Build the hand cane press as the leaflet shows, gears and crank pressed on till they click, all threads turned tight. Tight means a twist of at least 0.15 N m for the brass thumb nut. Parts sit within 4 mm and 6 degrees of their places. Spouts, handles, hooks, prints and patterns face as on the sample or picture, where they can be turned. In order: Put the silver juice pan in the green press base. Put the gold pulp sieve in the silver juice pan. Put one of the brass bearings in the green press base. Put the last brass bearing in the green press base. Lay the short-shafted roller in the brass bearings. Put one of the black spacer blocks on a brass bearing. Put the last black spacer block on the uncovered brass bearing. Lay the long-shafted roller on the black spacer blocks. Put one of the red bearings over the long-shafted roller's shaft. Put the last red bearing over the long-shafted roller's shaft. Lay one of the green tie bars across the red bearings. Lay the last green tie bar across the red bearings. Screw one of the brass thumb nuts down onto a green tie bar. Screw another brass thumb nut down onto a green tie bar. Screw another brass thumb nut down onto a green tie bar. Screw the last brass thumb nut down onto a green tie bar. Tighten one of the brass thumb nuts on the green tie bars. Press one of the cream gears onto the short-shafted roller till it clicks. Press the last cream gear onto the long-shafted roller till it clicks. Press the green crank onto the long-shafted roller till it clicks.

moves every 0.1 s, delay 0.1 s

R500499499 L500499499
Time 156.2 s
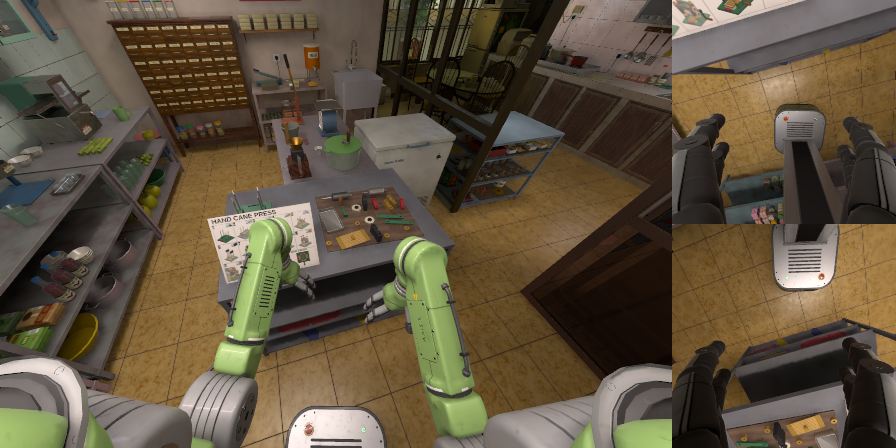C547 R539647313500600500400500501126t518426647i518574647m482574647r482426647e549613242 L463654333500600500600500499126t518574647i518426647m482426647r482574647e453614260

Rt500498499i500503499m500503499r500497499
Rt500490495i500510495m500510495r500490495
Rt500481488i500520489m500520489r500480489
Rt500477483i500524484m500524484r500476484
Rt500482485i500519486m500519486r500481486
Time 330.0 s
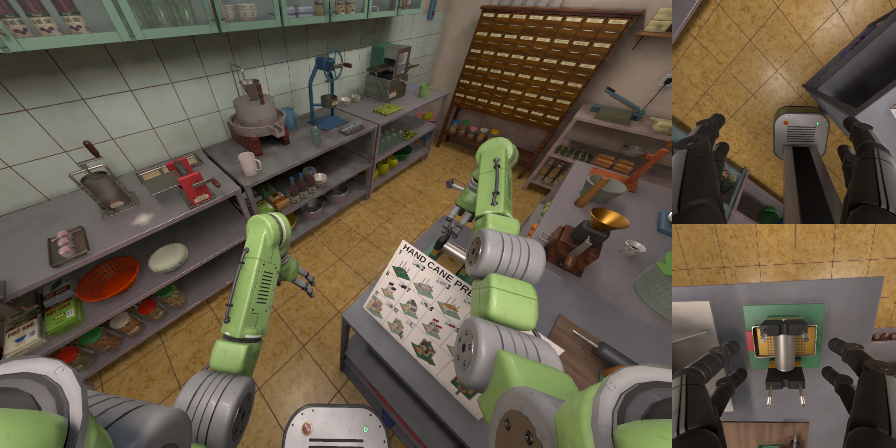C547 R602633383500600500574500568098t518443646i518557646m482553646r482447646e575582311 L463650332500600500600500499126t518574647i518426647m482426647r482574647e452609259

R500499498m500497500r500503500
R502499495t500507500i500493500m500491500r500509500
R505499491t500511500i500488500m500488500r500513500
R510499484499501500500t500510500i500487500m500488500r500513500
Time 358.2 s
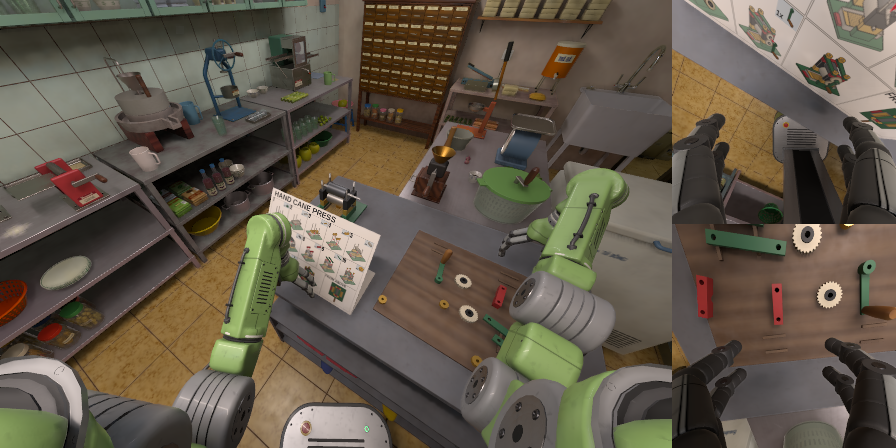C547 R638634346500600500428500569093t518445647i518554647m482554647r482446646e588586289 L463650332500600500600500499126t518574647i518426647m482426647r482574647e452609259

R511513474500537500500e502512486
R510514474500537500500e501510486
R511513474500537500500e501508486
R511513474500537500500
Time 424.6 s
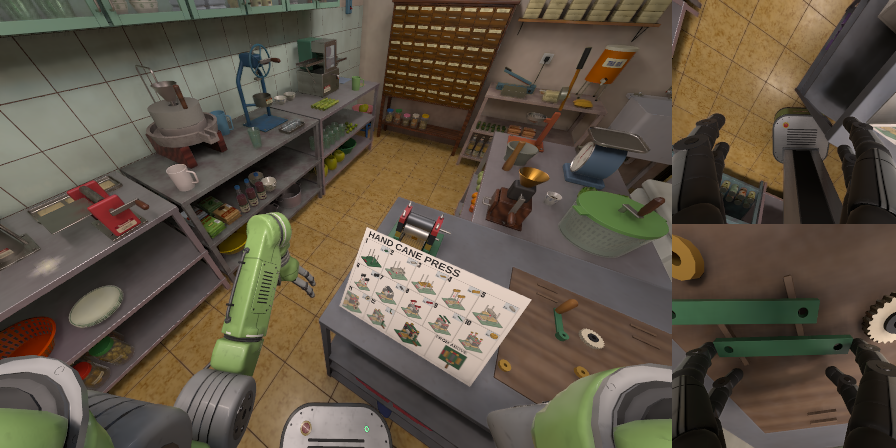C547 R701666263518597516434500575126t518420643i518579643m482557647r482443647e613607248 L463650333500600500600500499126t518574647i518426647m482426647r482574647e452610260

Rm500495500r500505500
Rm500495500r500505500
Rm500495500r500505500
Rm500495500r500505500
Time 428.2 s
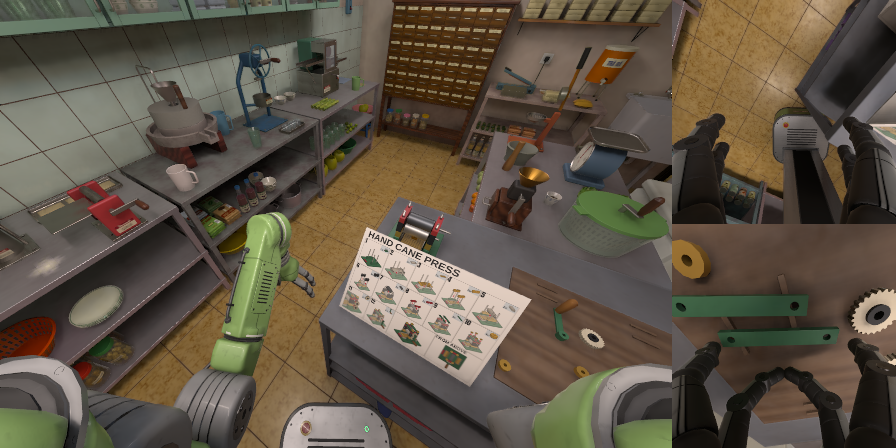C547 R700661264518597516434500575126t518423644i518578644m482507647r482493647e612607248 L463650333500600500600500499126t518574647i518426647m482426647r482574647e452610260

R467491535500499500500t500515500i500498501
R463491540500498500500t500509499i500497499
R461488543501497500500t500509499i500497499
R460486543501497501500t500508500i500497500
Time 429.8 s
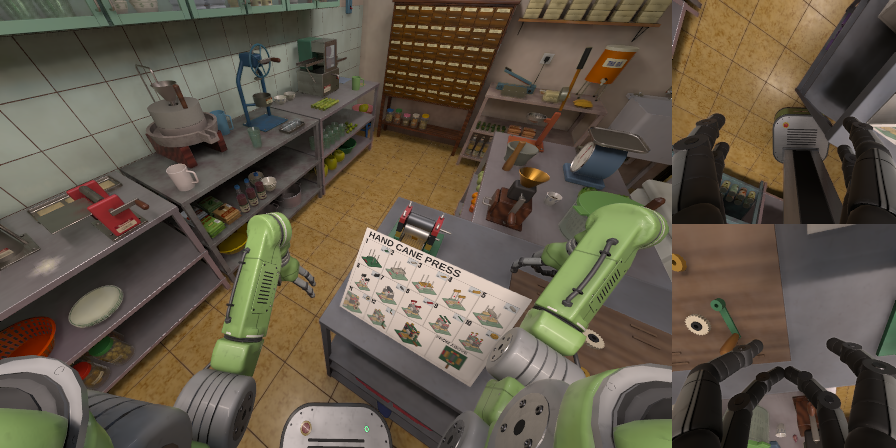C547 R637630334516597518423500564069t518470647i518555647m482507648r482493648e579603272 L463650333500600500600500499126t518574647i518426647m482426647r482574647e452610260

R461482542501496500500t500505500i500496500
R460484542501496501500t500505500i500496500
R460486542500497501500t500505500i500496500
R460489542500497500500t500505500i500496500
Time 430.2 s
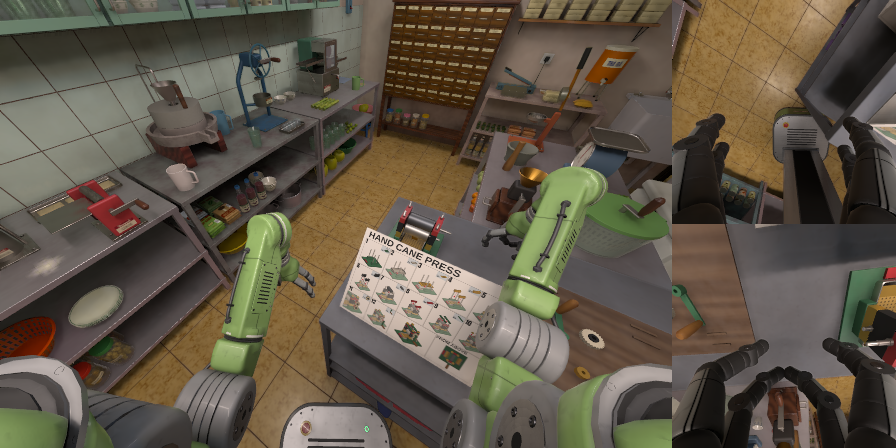C547 R620623353515597519420500560058t518477647i518551647m482507648r482493648e574597281 L463650333500600500600500499126t518574647i518426647m482426647r482574647e452610260

R460492543501497500500t500505500i500496500
R460495543501497500500t500505500i500496500
R460497543501497500500t500505500i500496500
R460498543501497500500t500505500i500496500
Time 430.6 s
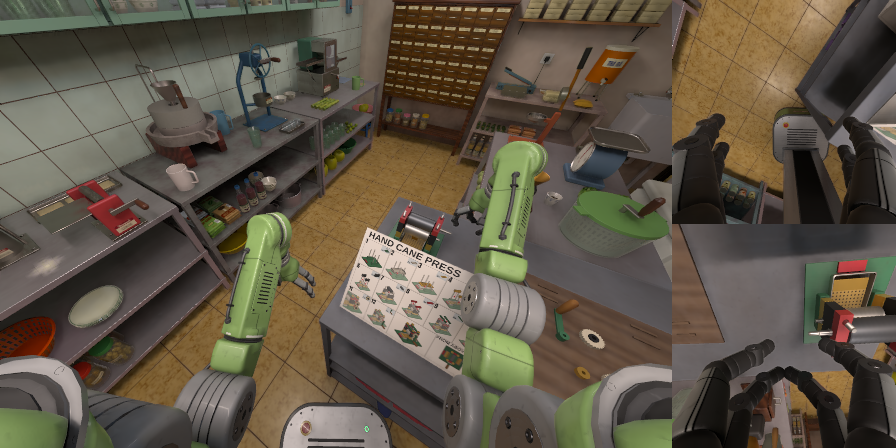C547 R603620372514597519418501557047t518483647i518546647m482507648r482493648e569591292 L463650332500600500600500499126t518574647i518426647m482426647r482574647e452610259

R462499541501498500500t500505500i500495500
R465499538501498500500t500505500i500495500
R470499532t500505500i500495500
R476498525t500505500i500495500
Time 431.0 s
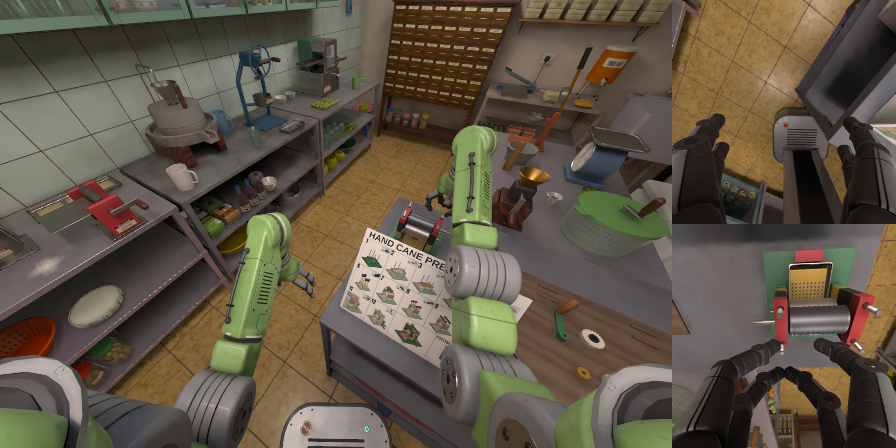C547 R589620388514597519416501555037t518489647i518541647m482507648r482493648e563585305 L463650332500600500600500499126t518574647i518426647m482426647r482574647e453610259

R483499517t500505500i500495500
R490499510t500504500i500495500
R494500505i500495500
Ri500495500
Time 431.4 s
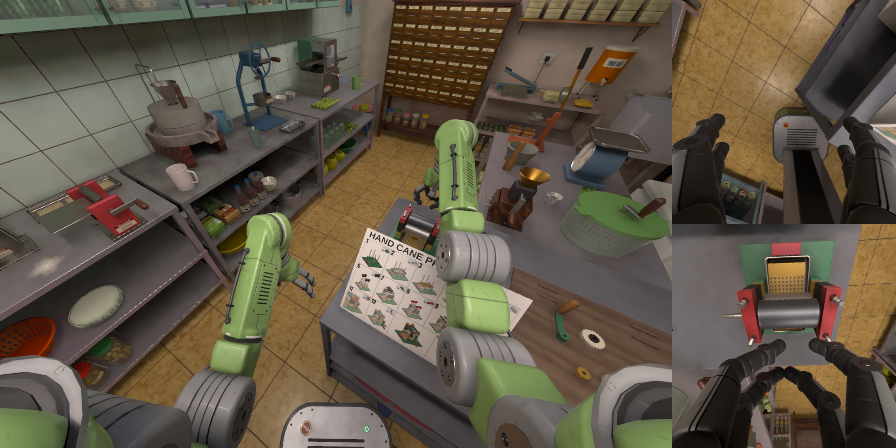C547 R580620397513597520416501554024t518495647i518535647m482507648r482493648e560581311 L463650332500600500600500499126t518574647i518426647m482426647r482574647e453610259

Ri500494500
Ri500494500
Ri500494500
Ri500494500
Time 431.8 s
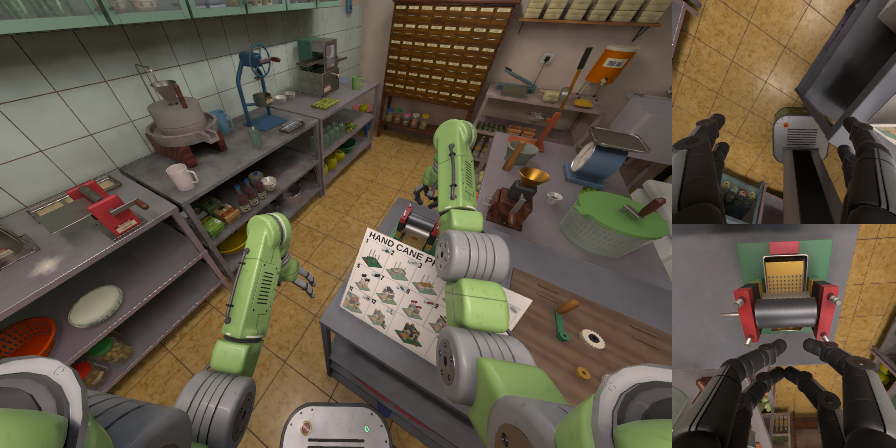C547 R580620397513597520416500554017t518496647i518529647m482507648r482493648e560581311 L463650332500600500600500499126t518574647i518426647m482426647r482574647e453610259

Ri500494500
Ri500494500
Ri500494500
Ri500494500
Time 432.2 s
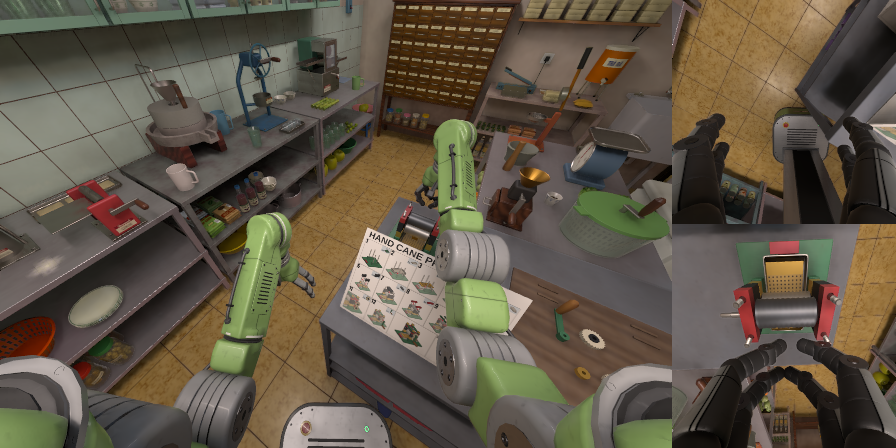C547 R580620397513597520416500554010t518496647i518522647m482507648r482493648e560581311 L463650332500600500600500499126t518574647i518426647m482426647r482574647e453610259

Ri500494500
Ri500494500
Ri500494500
R501499497t500493500m500505499r500496499
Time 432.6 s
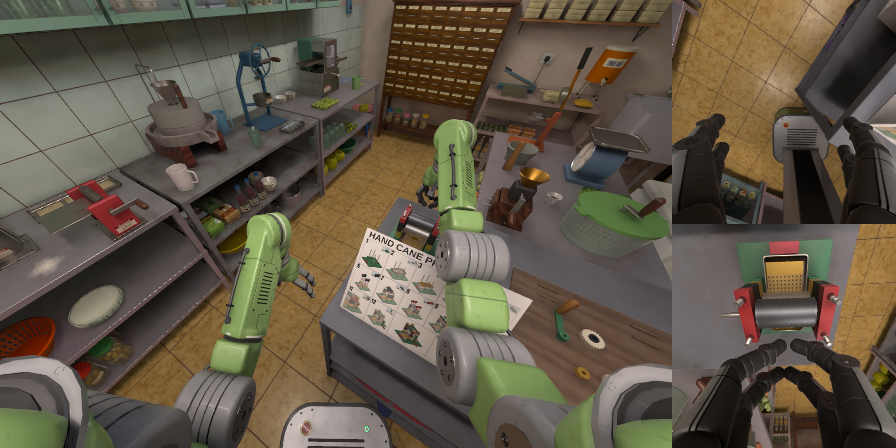C547 R580620397513597520416500554002t518496647i518514647m482507648r482493648e560581311 L463650332500600500600500499126t518574647i518426647m482426647r482574647e453610259

R504499494t500487500i500504500m500510499r500490499
R509499488500501500500t500484500i500510500m500515499r500485499
R514499482500502500500
R520501474500504500500
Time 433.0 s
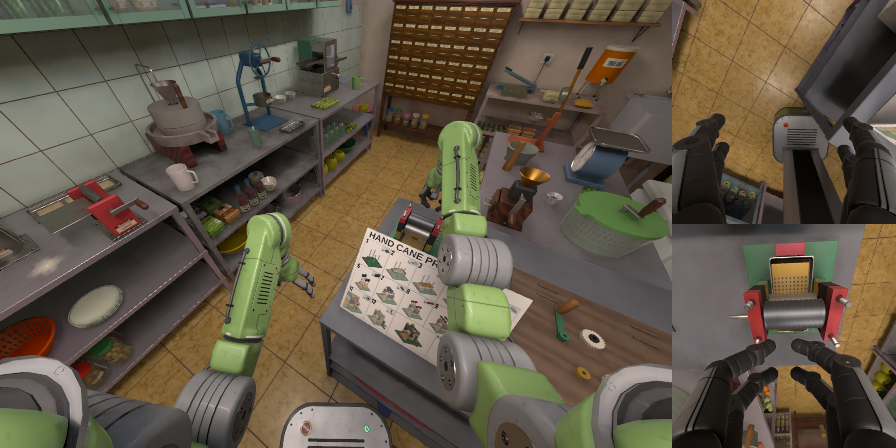C547 R583620394514597520417500555021t518481647i518518647m482517647r482482647e561582309 L463650332500600500600500499126t518574647i518426647m482426647r482574647e453610259

R527502467499507501500
R532504461498510501500t500499500
R536506457498514501500
R538509454498517502500
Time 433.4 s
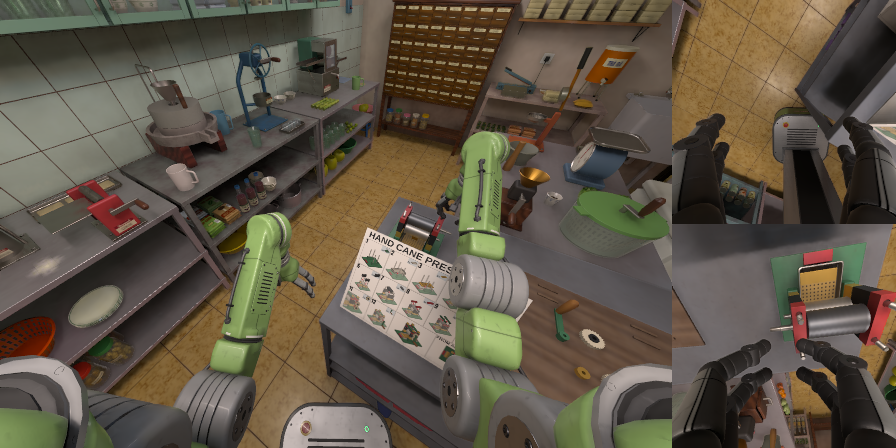C547 R593621382515597518422500563028t518478647i518522647m482522647r482478647e565587300 L463650332500600500600500499126t518574647i518426647m482426647r482574647e453610259

R539510454498518502500
R539511454498519502500
R539513454498520502500
R538514454497521502500
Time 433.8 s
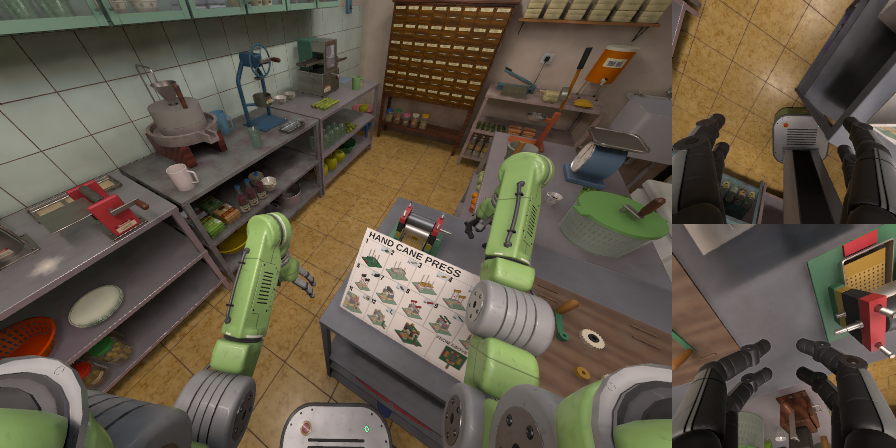C547 R612626360516598512444499583028t518478647i518522647m482522647r482478647e570591289 L463650332500600500600500499126t518574647i518426647m482426647r482574647e452610260

R538514455498522503500
R538515455498523503500
R538516455499523503500e514507484
R537516455499523502500e514507485
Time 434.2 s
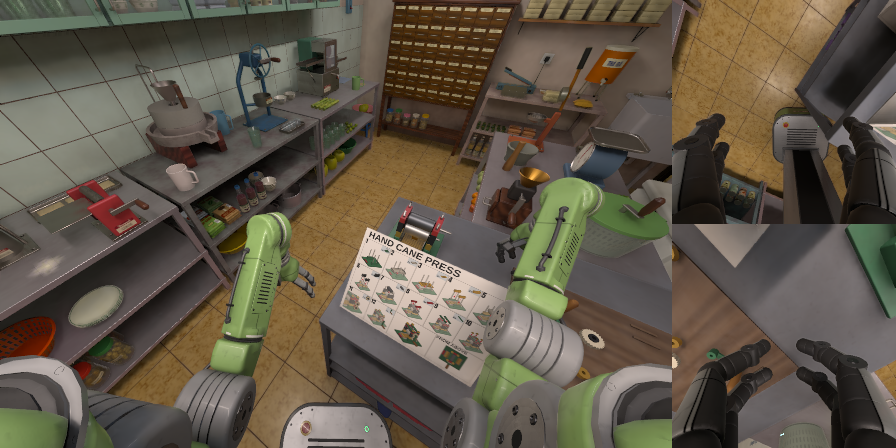C547 R629633340513599504474499597028t518478647i518522647m482522647r482478647e575593280 L463650333500600500600500499126t518574647i518426647m482426647r482574647e452610260

R537515455499524502500e515505486
R537515455499524503500e517503487
R537516455500523503500
R538515455500522502500
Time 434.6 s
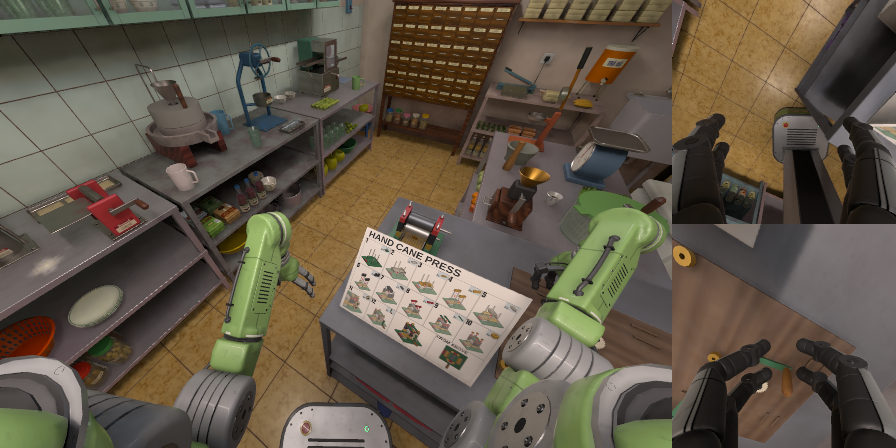C547 R646640321509600499510500600028t518478647i518522647m482522647r482478647e582595273 L463650333500600500600500499126t518574647i518426647m482426647r482574647e452610260

R538514455500522502500
R537514455501522502500
R537513455501521502500
R538512454501520501500
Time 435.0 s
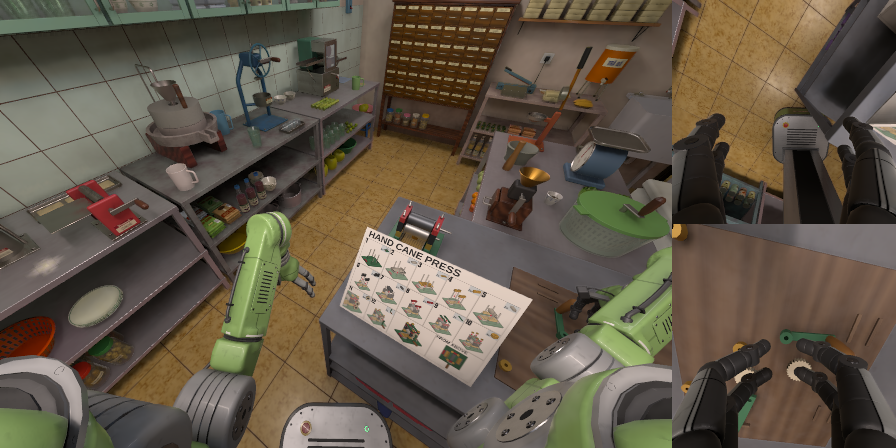C547 R660646304505600498538500592028t518478647i518522647m482522647r482478647e591595268 L463649333500600500600500499126t518574647i518426647m482426647r482574647e452610260

R538511454501519501500
R538510454501517501500e529503485 Le500499501
R539508454501516500500e531503484 Le500498500
R537506456501514500500e530496484
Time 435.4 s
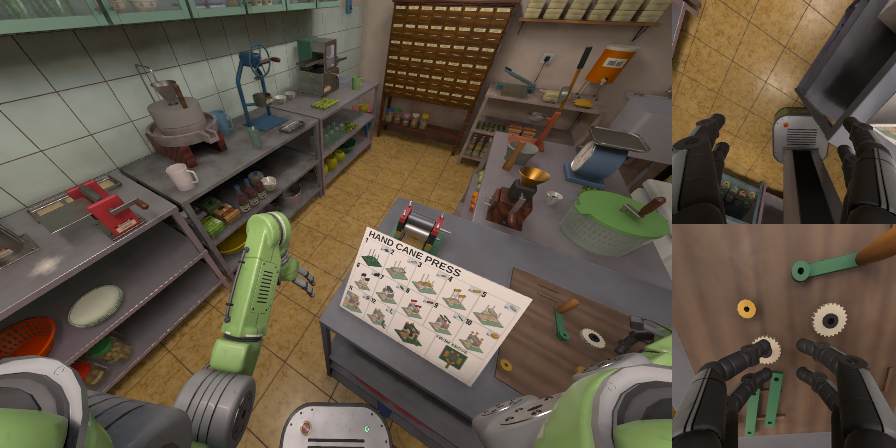C547 R679652282500600499565501576028t518478647i518522647m482522647r482478647e603594261 L463649333500600500600500499126t518574647i518426647m482426647r482574647e452609260

R534504459501510500500e529491484 Le500499501
R529502465501506499500e525493486
R523500472500503499500e520498489 Le500500501
R516499480500501499500
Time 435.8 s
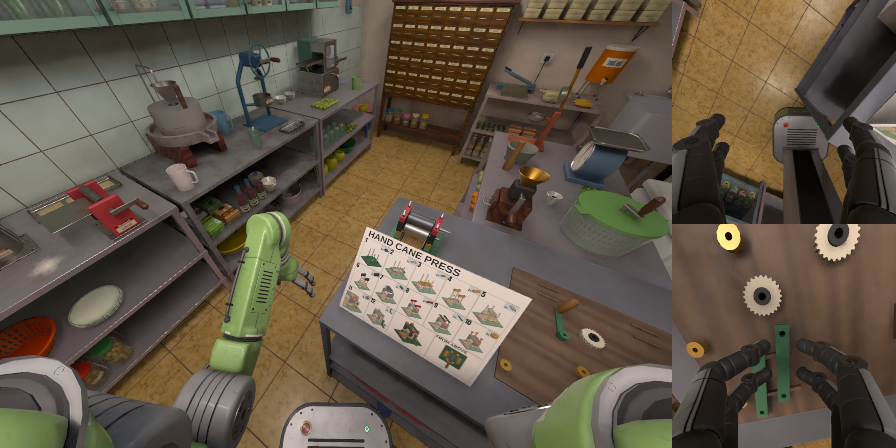C547 R692654267499600500575501566028t518478647i518522647m482522647r482478647e616592255 L463649333500600500600500499126t518574647i518426647m482426647r482574647e452609260

R511498487
R505499493
hold
R499499499
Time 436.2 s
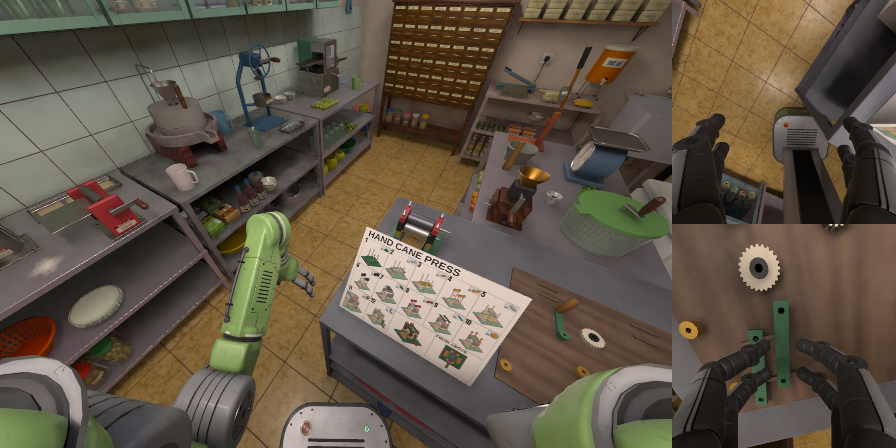C547 R697654261499600500575500566028t518478647i518522647m482522647r482478647e621590252 L463649333500600500600500499126t518574647i518426647m482426647r482574647e452609260

hold
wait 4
R498498500
hold
hold
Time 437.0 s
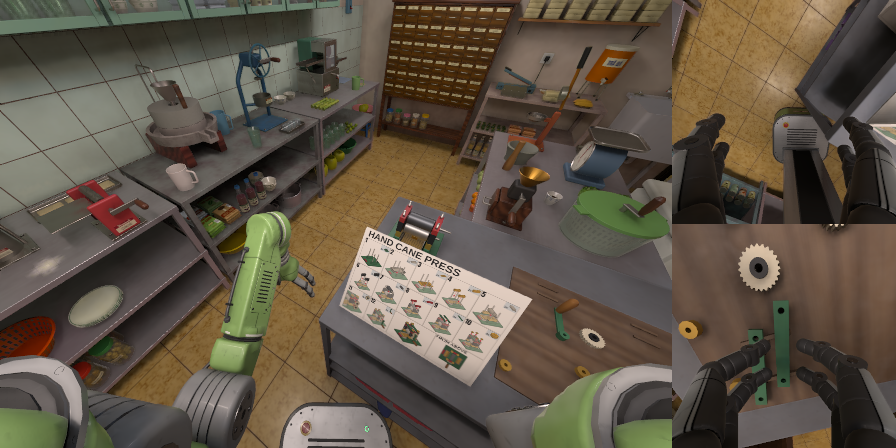C547 R697654261500600500575500566028t518478647i518522647m482522647r482478647e620591252 L463649333500600500600500499126t518574647i518426647m482426647r482574647e452609260

hold
R500502497
R502505496
R504510493
R505513492
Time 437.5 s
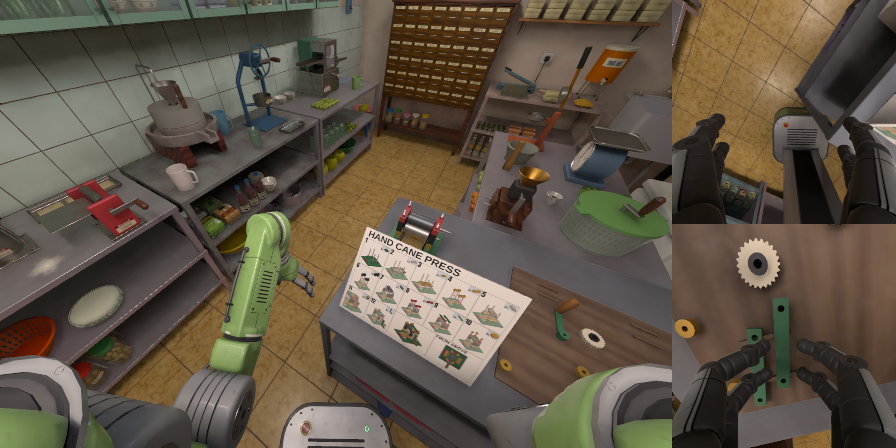C547 R698656260500600500575500566028t518478647i518522647m482522647r482478647e621591252 L463649333500600500600500499126t518574647i518426647m482426647r482574647e452609260

R503514493
R502513495
R501511497
R500508499
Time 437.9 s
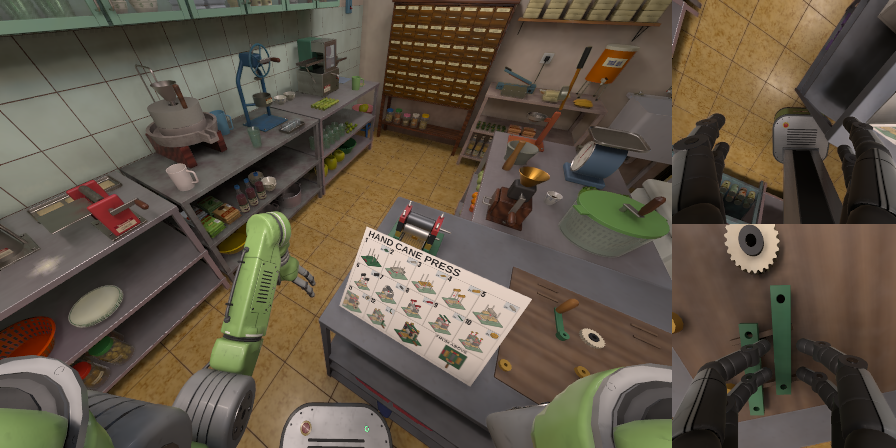C547 R700663258500600500575500566028t518478647i518522647m482522647r482478647e623591251 L463649333500600500600500499126t518574647i518426647m482426647r482574647e452609260

R500506501
R500503501
R500501500
hold
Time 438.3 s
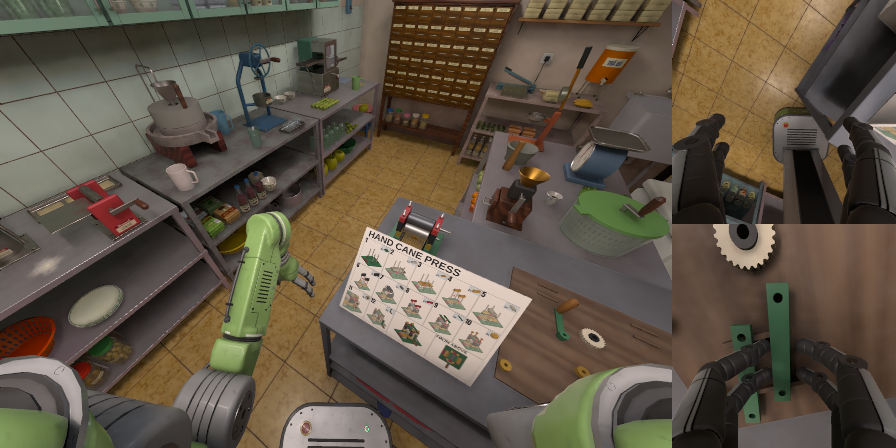C547 R700665259500600500575500566028t518478647i518522647m482522647r482478646e624592251 L463649333500600500600500499126t518574647i518426647m482426647r482574647e452609260

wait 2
Rt500506500i500494500m500495500r500505500
Rr500510500
Rt500501499i500494499m500495500r500505500
Ri500494499m500495500r500505500
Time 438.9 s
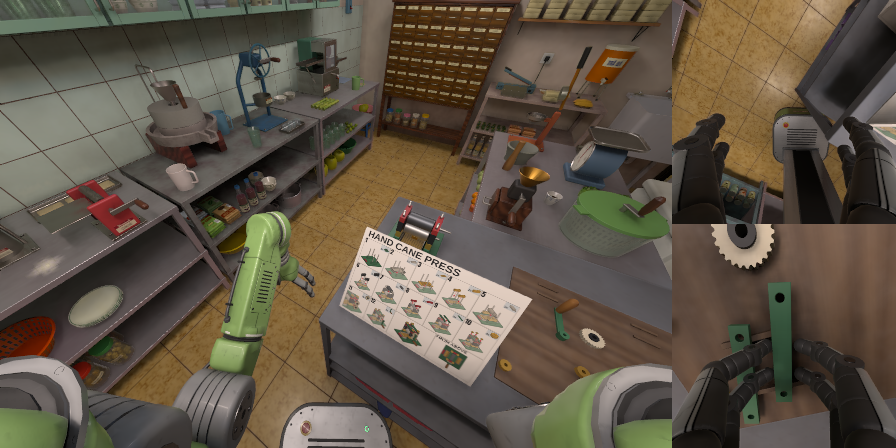C547 R700665259500600500575500566020t518482647i518518647m482519647r482482647e624592251 L463649333500600500600500499126t518574647i518426647m482426647r482574647e452609260

Rt500508498i500489496m500490497r500509497
Rt500522492i500472486m500473487r500528486
Rt500532483i500459473m500459473r500542472
Rt500533480i500455468m500456469r500545468
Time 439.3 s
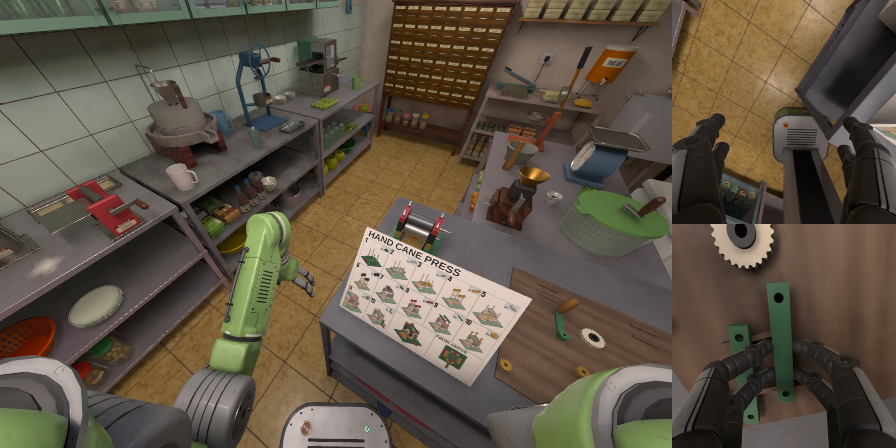C547 R700665259500600500575500566016t518483646i518515647m482516647r482484647e624592251 L463649333500600500600500499126t518574647i518426647m482426647r482574647e452609260

R498497499i500455468r500544470
R498493499t500532481r500543470
R499488499
R499483499
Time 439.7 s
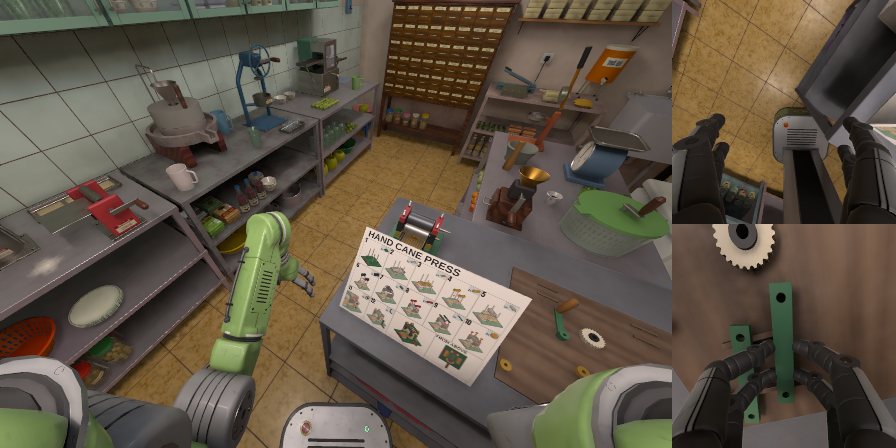C547 R700665259500600500575500566014t518485646i518515646m482516646r482486646e624592251 L463649333500600500600500499126t518574647i518426647m482426647r482574647e452609260

R499482499
R498486499
R498491499
hold
